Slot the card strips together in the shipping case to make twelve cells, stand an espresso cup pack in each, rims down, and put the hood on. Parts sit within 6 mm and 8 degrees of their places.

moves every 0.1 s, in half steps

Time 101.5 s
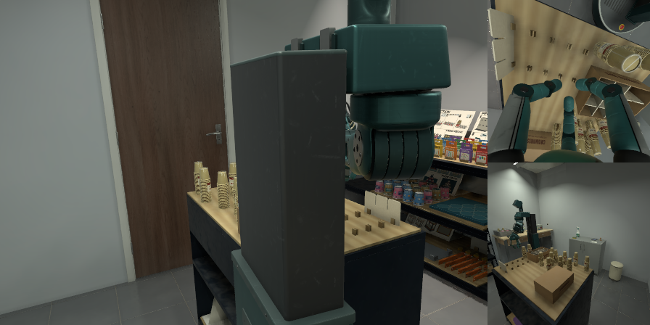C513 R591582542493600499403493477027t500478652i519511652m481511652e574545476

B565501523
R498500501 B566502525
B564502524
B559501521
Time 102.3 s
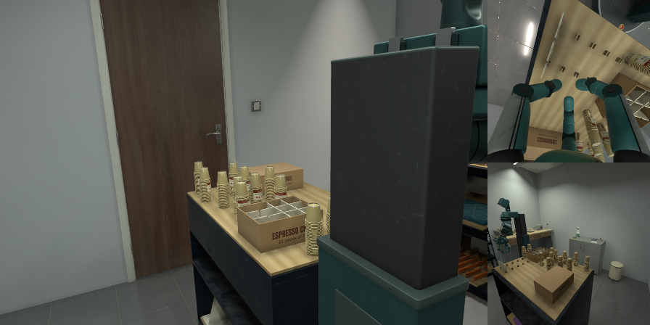C513 R615582562493600498406493466027t500478652i519511652m481511652e605544495

hold
hold
hold
hold
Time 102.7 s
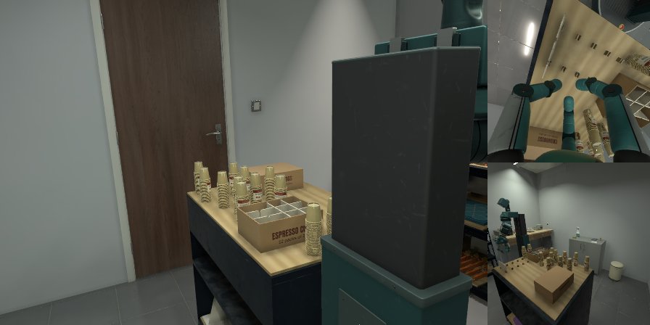C513 R615581562493600498406493466027t500478652i519511652m481511652e606544495

R503502501
hold
hold
hold
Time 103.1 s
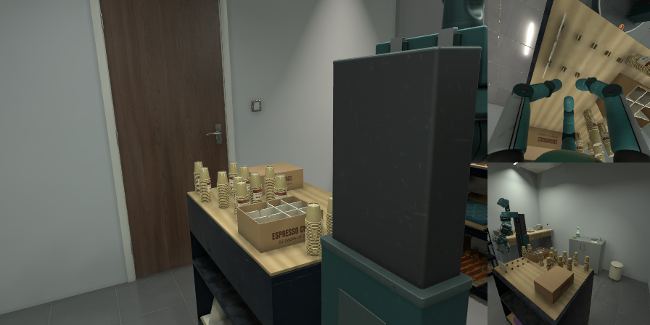C513 R616582562493600498406493466027t500478652i519511652m481511652e605544495

hold
hold
R509500491511500506500
R516500482523500512500
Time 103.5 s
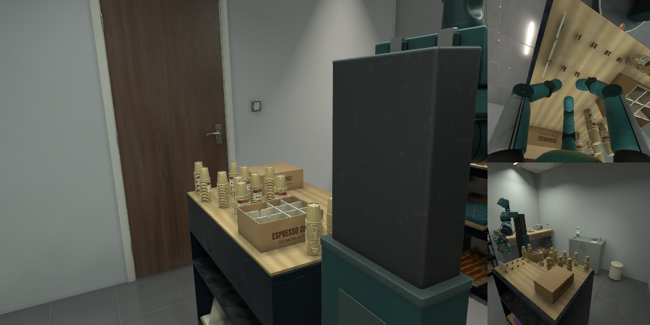C513 R616581562492600501406493466027t500478652i519511652m481511652e606548494

R522502475531500515500
R525500473533502516500
R525502472533502516500
R525502472536500517500
